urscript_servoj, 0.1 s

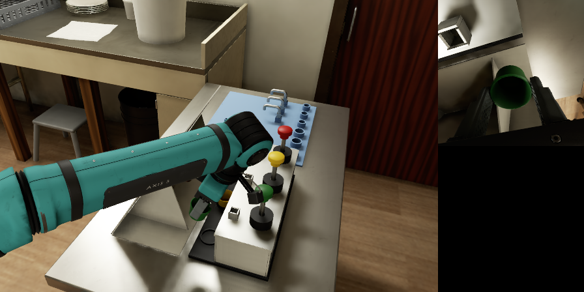R joints 28 2 93 19 97 -122, 598 -206 159, -3 39 -92, -100 -8 0, 48. Base. Camera 79 -490 748, 73 35 -58, 45 -89 3
servoj([0.4943, 0.0327, 1.6299, 0.3390, 1.6984, -2.1368])
rq_move(144)
set_base([0.000, 0.000, 0.0000])

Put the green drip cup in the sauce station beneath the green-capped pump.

servoj([0.4432, 0.0356, 1.7253, 0.2357, 1.4993, -2.0657])
rq_move(157)
set_base([0.000, 0.000, 0.0002])
